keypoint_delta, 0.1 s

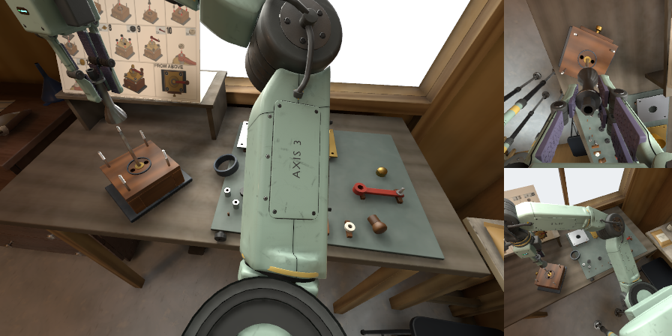R -270 196 369, 0 100 -1, 36 0 93, 26. Base. Camera 485, 0 75 66, 100 0 0

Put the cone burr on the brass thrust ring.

R491510498510499526491499479 B500500500
